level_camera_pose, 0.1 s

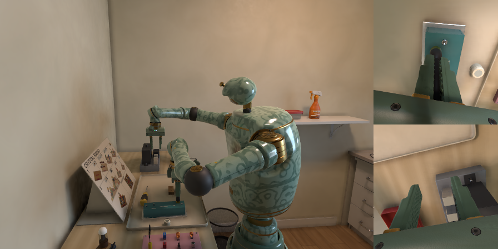R -186 420 1371, 0 100 0, -100 0 -8, 40. L -39 508 963, 0 100 0, -3 0 -100, 7. Base. Camera 605, 0 20 98, 100 0 0
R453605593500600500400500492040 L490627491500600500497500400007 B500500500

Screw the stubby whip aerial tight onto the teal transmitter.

L490627491500600500448500415004
